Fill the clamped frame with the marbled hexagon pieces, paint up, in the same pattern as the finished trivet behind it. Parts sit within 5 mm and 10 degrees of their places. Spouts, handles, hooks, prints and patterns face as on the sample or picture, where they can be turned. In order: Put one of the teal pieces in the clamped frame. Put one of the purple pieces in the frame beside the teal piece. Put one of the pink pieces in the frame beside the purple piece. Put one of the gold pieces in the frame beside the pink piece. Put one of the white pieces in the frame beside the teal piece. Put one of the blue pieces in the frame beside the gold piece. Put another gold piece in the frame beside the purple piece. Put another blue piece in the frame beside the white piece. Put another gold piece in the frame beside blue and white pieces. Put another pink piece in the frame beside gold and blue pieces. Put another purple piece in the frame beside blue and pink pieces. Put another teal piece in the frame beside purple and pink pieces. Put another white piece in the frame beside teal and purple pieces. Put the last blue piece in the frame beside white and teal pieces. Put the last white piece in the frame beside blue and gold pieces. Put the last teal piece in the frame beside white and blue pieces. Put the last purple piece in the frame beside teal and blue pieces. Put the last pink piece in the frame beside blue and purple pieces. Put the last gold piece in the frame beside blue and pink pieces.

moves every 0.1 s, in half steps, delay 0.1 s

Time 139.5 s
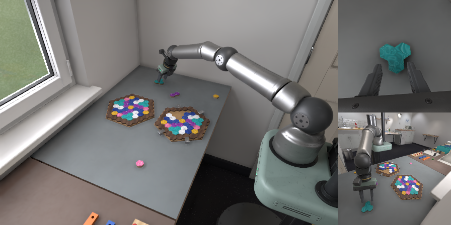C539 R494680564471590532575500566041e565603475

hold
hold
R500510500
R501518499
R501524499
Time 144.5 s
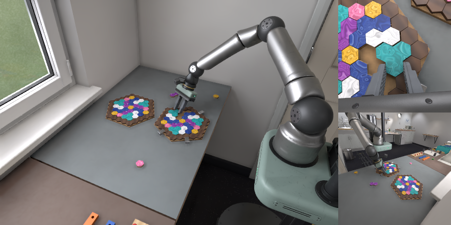C539 R517684490464590473440500580028e605574483

R497502500500500500506
hold
hold
hold
hold
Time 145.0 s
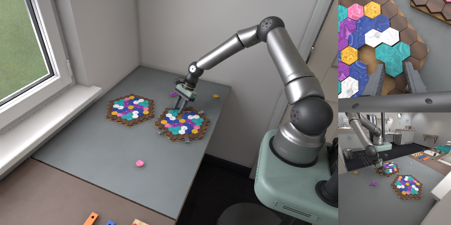C539 R517684490464590473440500580034e604574483

R501488499
R500474503501504499538
R497470521503524494500
R495478544505548488500
R495488565508566483500
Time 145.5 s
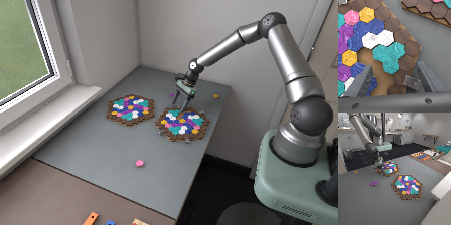C539 R517679493464591479451501587072e604569481

R494494575506580478500
R494498578503584476500
R495498580500586476500
R497500578497586476500
R498502574493586478500
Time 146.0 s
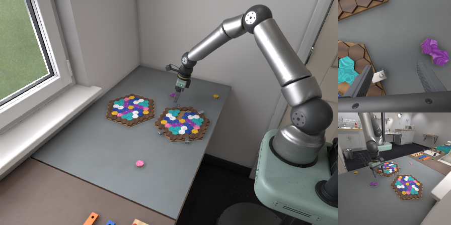C539 R515678514479598504525501597072e583561469

R498506571489586479500
R498510568486582479500
R497516551488564486500
R497520533491544492500
R501514517496524496500
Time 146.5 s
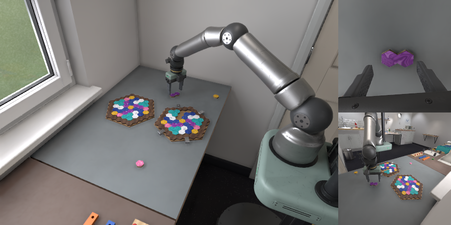C539 R515680531499600501582500557072e566576468

hold
hold
hold
R499508501
R500516500
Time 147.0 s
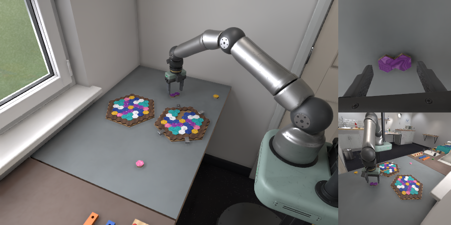C539 R515682532500600500586500551072e565581469

R500522500
R500522500
R500514500
hold
hold
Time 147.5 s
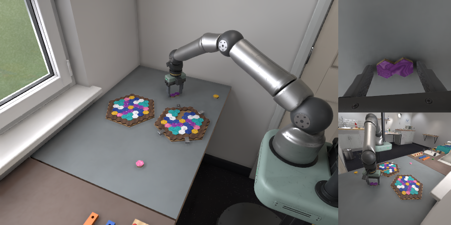C539 R514686532500600500586500551072e564584470

R500500500500500500478
hold
hold
hold
hold
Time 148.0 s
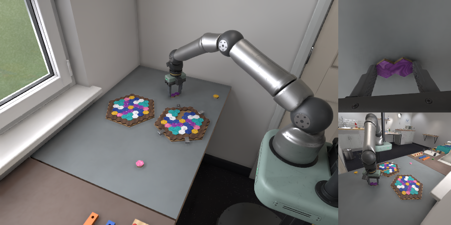C539 R515686532500600500586500551059e564584470

hold
R500478500
R501458496500498500500
R504458474500490500500
R506472449500482500500e515440481
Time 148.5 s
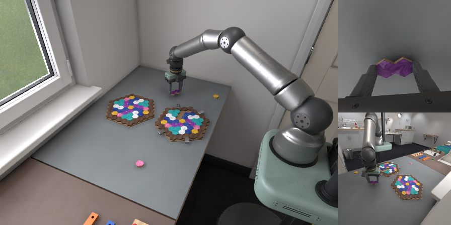C539 R515681531500600500585500553059e565581469

R508482426500476500500
R509490413499470499500
R508496408499468499500
R508500408500468500500
R510500409500468500500
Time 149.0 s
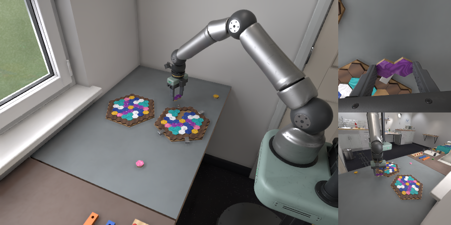C539 R517677509500600500569500573059e568564461

R510500409499468499500
R508504408499468499500
R510508412500470500500
R507514430500476500500
R505520453499484499500
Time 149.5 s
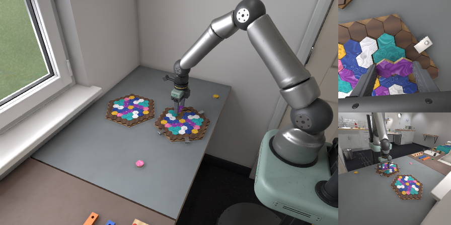C539 R520679485500600501544499590059e569552452

R502516474497492500500
hold
hold
hold
hold
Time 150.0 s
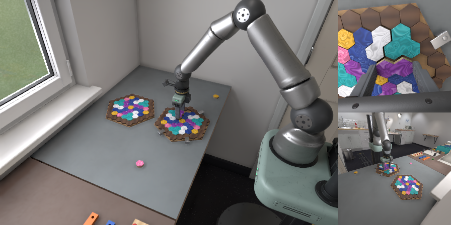C539 R520681480500600499539501592059e569552451

R499504501
R499508501
R499510501
R500510500
R500510500
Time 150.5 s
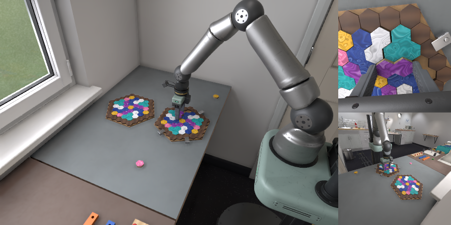C539 R520683480500600499539501592059e568553451

hold
hold
hold
R500500500500500500510
R500500500500500500506
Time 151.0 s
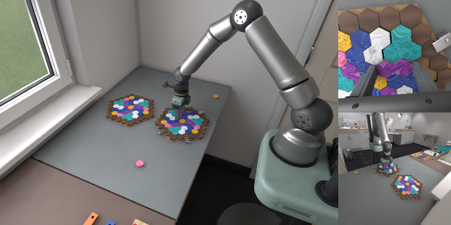C539 R520684480500600499539500592059e567554452

hold
hold
hold
hold
R500486500
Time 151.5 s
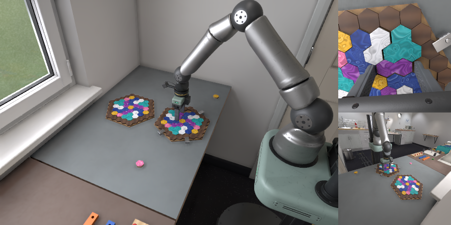C539 R520684480500600499539500592065e567554452

R498474496500500500477
R486474474500498500500
R468482446500496500500
R455490421501494499500
R449494410500494500500
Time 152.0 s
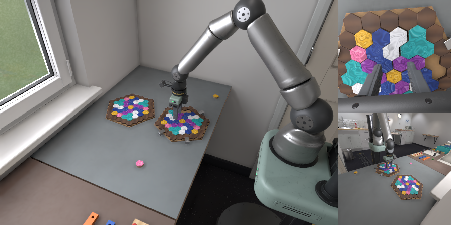C539 R515679472500600500537500593042e567550447

R446498405500494500500
R444500404500492500500
R444500404500492500500
R446500405500494500500
R444500404500494500500
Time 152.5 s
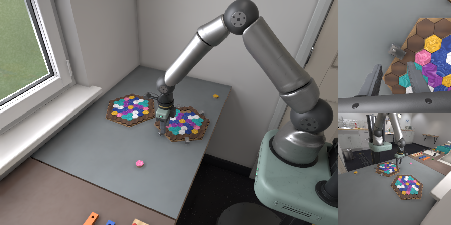C539 R500678446500600500531500595042e557549433

R444500404500492500500e468512458
R444500404499492501500
R446502405499494501500
R444504404500494500500
R446506408500492500500
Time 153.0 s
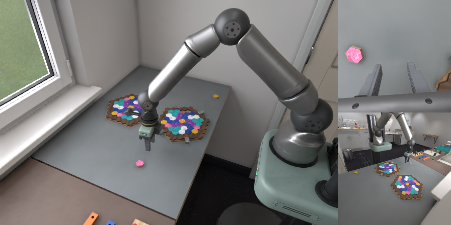C539 R485678419500600500525500597042e548553420

R458514427500494500500
R472520450
R487514475500498500500
R495504493
hold
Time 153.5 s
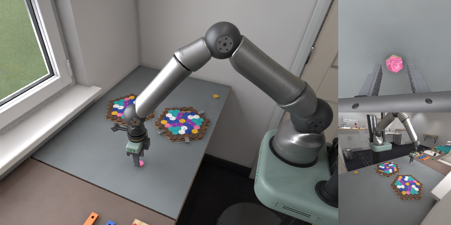C539 R477682404501600500521500598042e541559410

R500500500
R500502500499498501500
R503508500499490501500
R503516500500484500500
R501520501500488500500
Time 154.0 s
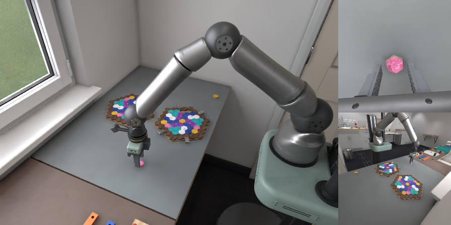C539 R477683404500600500516500599042e541559411

R501520501
R501514501
hold
hold
R500498500500500500478
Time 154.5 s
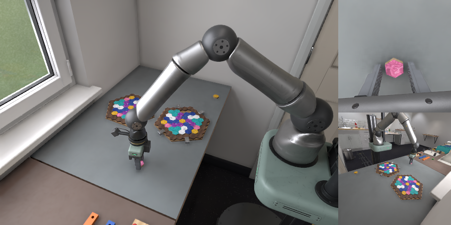C539 R477686405500600500513500599042e539562412

hold
hold
hold
hold
hold
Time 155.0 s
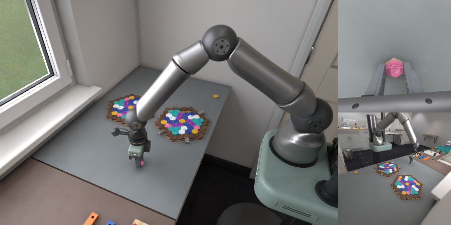C539 R477686404500600500513500599028e539562412

R500478500
R502458504
R514458526500502500500
R530472554501504499500
R543484577500508500500
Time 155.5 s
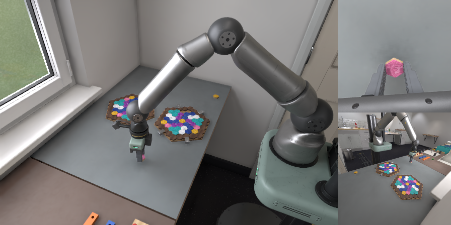C539 R479679409500600500514500599028e543557413

R551492590500510500500
R553496597500508500500
R553500597500508500500
R553500597500510500500
R553500597501510499500
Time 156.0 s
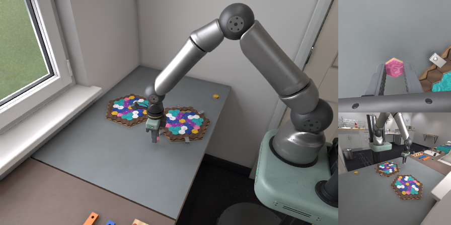C539 R492677431499600500521500598028e552551425

R553500597501508499500
R553500594500508500500
R554500595500508500500
R553500597500510500500
R553500597500510500500e538504553
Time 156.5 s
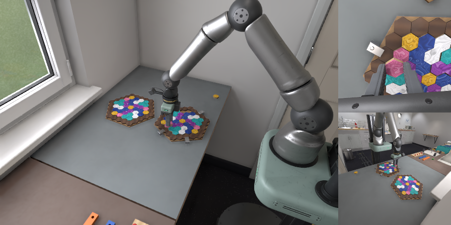C539 R508677460500600500530500595028e561549438

R553500597500508500500
R554504595500508500500
R551508592501510499500
R540516574
R528522550500504500500
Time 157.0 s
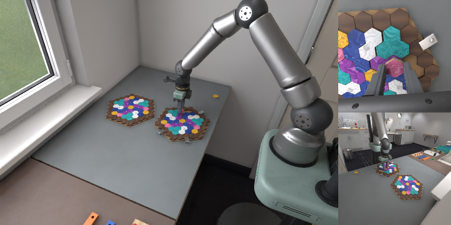C539 R522678486500600500538500592028e571551452

R513514525
R505504507
R500500500
hold
hold
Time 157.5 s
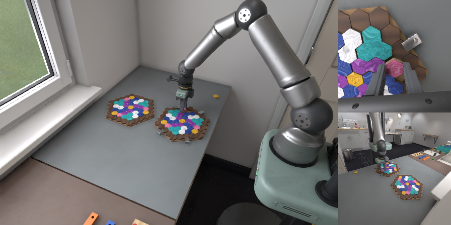C539 R525681491500600500539500592028e572553456

R499504499
R499508499500502500500
R500508500
R500506500
R499504499
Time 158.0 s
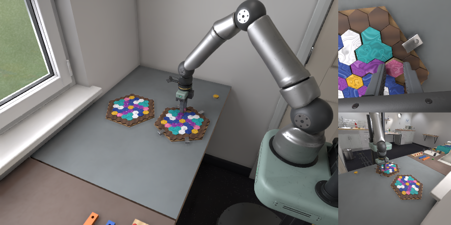C539 R525682491500600500540500592028e572554456

R498502496
R500504497
R501506499
R500506500
R499504501
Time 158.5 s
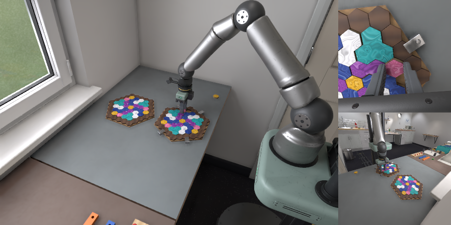C539 R525683490500600500540500592028e571555456

hold
hold
hold
R500500500500500500510
R500500500500500500506
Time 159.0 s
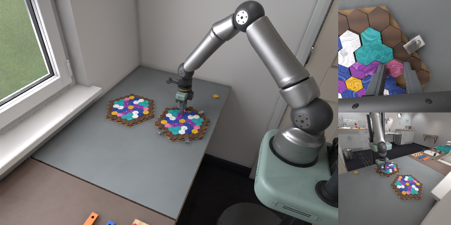C539 R524684491500600500540500592028e571555457

hold
hold
hold
hold
R500486500
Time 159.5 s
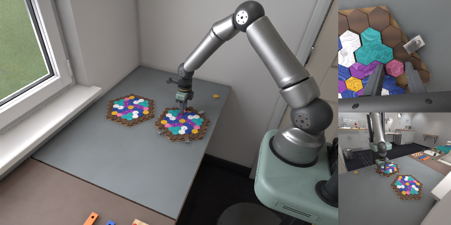C539 R524684491500600500540500592034e571555457

R503472503500500500507
R521472516500498500500
R543482533
R560490547500498500500
R569494555500498500500
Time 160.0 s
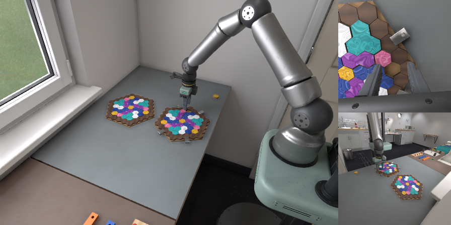C539 R531678496500600500539500592041e575552457

R574498559500498500500
R574500559500498500500
R574500556500496500500
R575500557
R574500559500498500500
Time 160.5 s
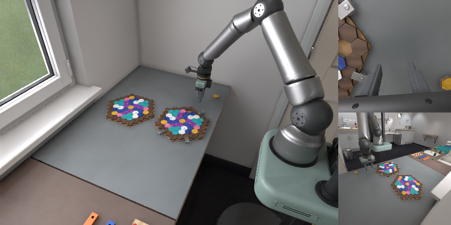C539 R551678511500600500536500593041e588552464

R574502559500498500500
R574504559500498500500
R571508556500498500500
R557514544
R538518529501498499500
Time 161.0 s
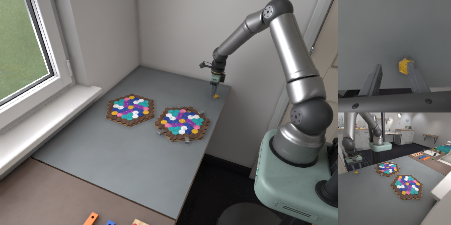C539 R571679527499600500535501594041e601555471

R519514515
hold
hold
hold
R500508500
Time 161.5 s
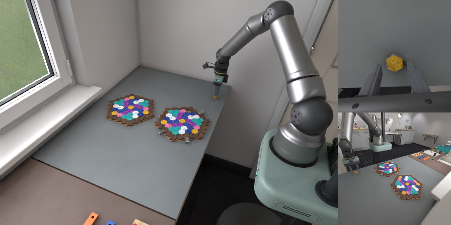C539 R574682530500600500534500594041e603558474

R500518500
R500522500
R500520500
hold
hold
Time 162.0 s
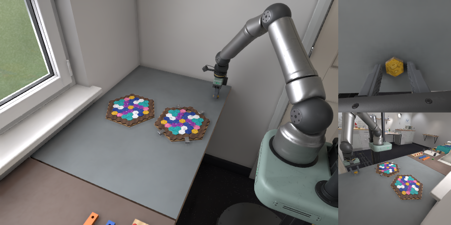C539 R575686530500600500534500594041e603560475

R500500500500500500478
hold
hold
hold
hold
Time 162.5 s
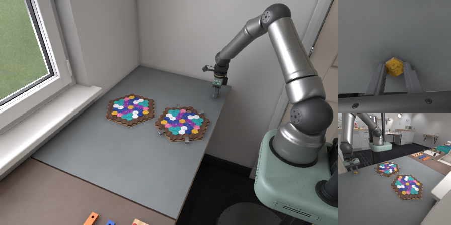C539 R575686530500600500534500594028e603561476

hold
R500478500
R497458497500504500500
R485458487500522500500e498472479
R469472475500542500500
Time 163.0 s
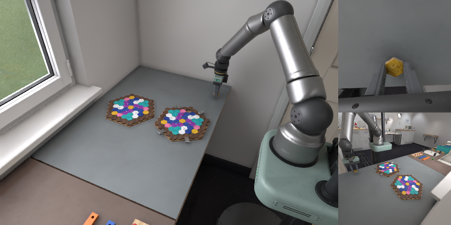C539 R574680530500600500537500593028e603558474

R456484463500562500500
R448492453500574500500
R447496452500578500500
R447498452499578501500
R447500452500578500500
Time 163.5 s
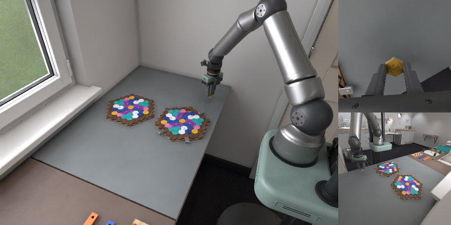C539 R561677518500600500585500552028e592552465

R445500450500580500500
R445500450500580500500
R448500453500578500500
R447500452500578500500
R445500450500578500500
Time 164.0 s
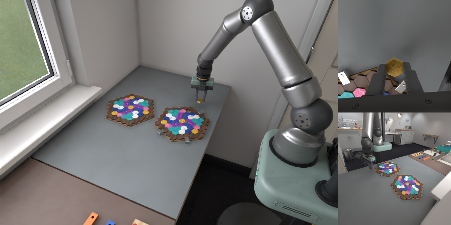C539 R546677505500600500598500480028e576549454

R447504452500578500500
R448510453499576501500
R459516462500562500500
R473520476500542500500
R487514488500522500500
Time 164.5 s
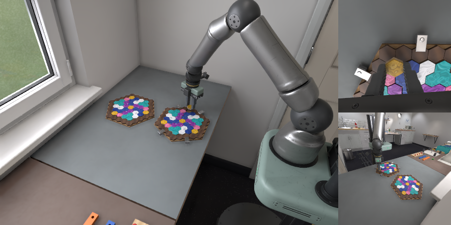C539 R533680493500600500565500424028e562551442

hold
R499500499
hold
hold
R501504501
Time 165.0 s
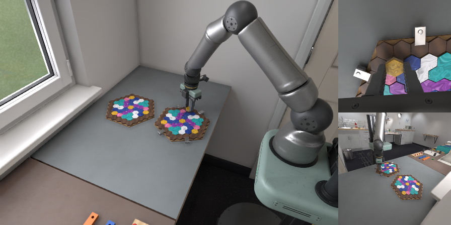C539 R532681492500600500560500420028e559552441

R501508501
R501508501
R500506500
R498506496
R497504494
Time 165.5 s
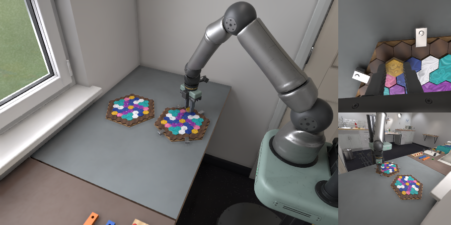C539 R532682492500600500560500420028e559553442

R498504496
R499506499
R499506501
R502504504
hold
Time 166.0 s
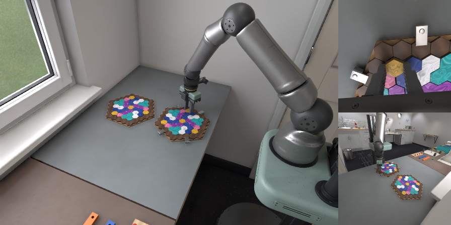C539 R532684491500600500560500420028e558554442

hold
hold
hold
hold
hold
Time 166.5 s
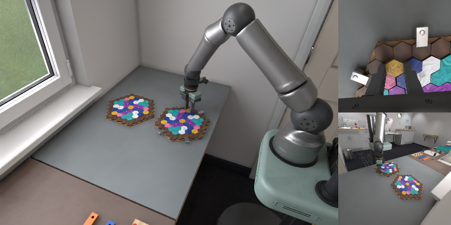C539 R532684492500600500560500420028e558554442

R500500500500500500510
R500500500500500500506
hold
hold
hold
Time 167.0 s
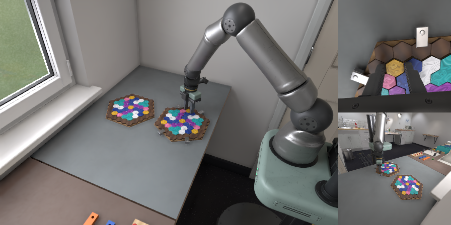C539 R532684492500600500560500420034e558554442

hold
hold
hold
R500482500
R500462497500498500540
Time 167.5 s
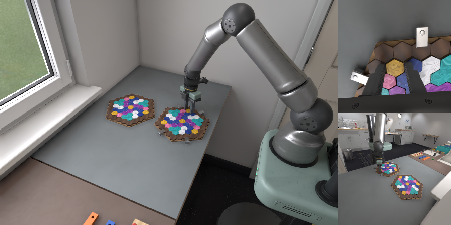C539 R532684491500600500560500420034e558554442

R496460478500486500540
R492464455500470500540
R490456437500458500540
R489442425500450500534
R489438423500448500500
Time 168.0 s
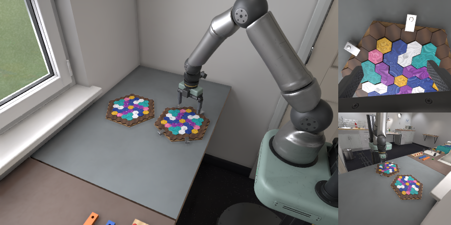C539 R531673483500600500575500434106e563545434

R489442420499448499500
R489444420499446499500
R488442421500446500500
R489442423500448500500
R489446425499450499500
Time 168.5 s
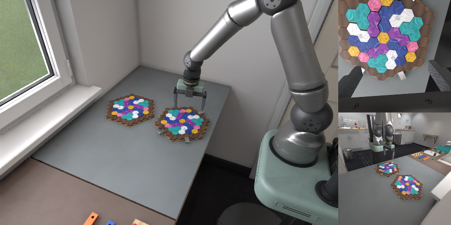C539 R528655459500600501599500484110e574531420

R491458441499460499500
R494470459500472500500
R498486479
hold
R500500500499500499500
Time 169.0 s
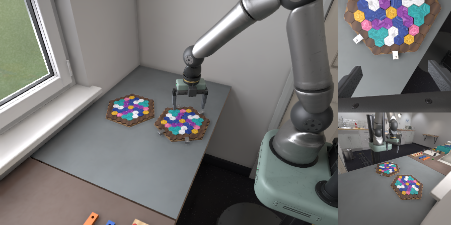C539 R526646447500600501599500512110e583526412

hold
hold
hold
hold
hold
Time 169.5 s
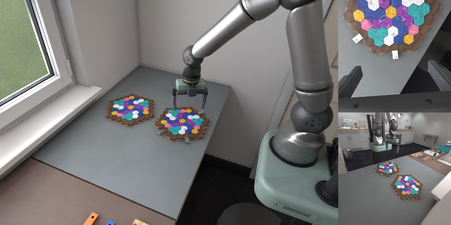C539 R526646447500600500599500512110e583526413

hold
hold
hold
hold
hold
